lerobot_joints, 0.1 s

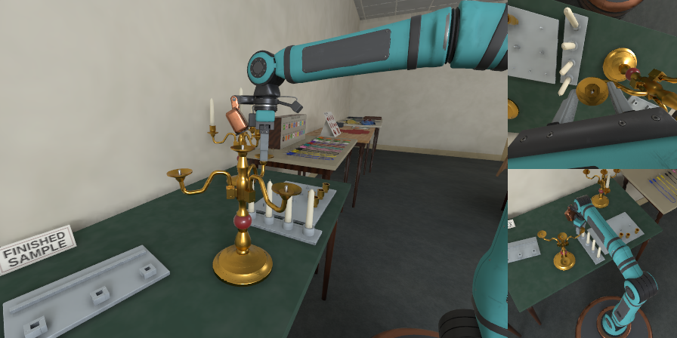R joints -20 -5 100 3 86 -30, 566 196 267, -3 4 -100, -76 64 5, 54. Base. Camera 67 605 411, 77 -58 -28, -60 -80 1
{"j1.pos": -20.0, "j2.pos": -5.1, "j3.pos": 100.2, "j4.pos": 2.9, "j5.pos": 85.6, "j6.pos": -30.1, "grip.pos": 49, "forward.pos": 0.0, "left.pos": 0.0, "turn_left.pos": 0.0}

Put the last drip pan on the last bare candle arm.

{"j1.pos": -20.0, "j2.pos": -5.0, "j3.pos": 100.7, "j4.pos": 2.8, "j5.pos": 85.2, "j6.pos": -30.2, "grip.pos": 65, "forward.pos": 0.0, "left.pos": -0.1, "turn_left.pos": 0.0}
